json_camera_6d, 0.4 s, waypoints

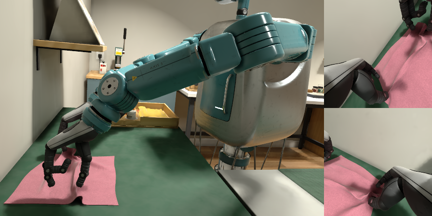R -257 114 715, -3 100 -8, -99 -4 -13, 21, tips 15 22 124, 15 72 125, 7 43 74. L -208 157 530, -6 100 6, 99 5 13, 27, tips 15 -18 124, 15 -76 125, 6 -43 75. Base. Camera 1131, 9 -97 -22
{"right": {"position": [-0.257, 0.114, 0.715], "rotation": [0.133, -0.078, -0.988, -0.991, -0.042, -0.130], "gripper": 0.021, "thumb": [0.015, 0.022, 0.124], "index": [0.015, 0.072, 0.125], "middle": [0.007, 0.043, 0.074]}, "left": {"position": [-0.208, 0.157, 0.530], "rotation": [-0.128, -0.068, 0.990, 0.990, 0.052, 0.131], "gripper": 0.027, "thumb": [0.015, -0.018, 0.124], "index": [0.015, -0.076, 0.125], "middle": [0.006, -0.043, 0.075]}, "base": [0.000, 0.000, 0.000]}

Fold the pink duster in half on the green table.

{"right": {"position": [-0.253, 0.109, 0.713], "rotation": [0.134, -0.078, -0.988, -0.991, -0.042, -0.131], "gripper": 0.027, "thumb": [0.015, 0.017, 0.124], "index": [0.015, 0.076, 0.125], "middle": [0.007, 0.043, 0.074]}, "left": {"position": [-0.208, 0.157, 0.530], "rotation": [-0.128, -0.068, 0.990, 0.990, 0.052, 0.131], "gripper": 0.027, "thumb": [0.015, -0.018, 0.124], "index": [0.015, -0.076, 0.125], "middle": [0.006, -0.043, 0.075]}, "base": [0.000, 0.000, 0.000]}
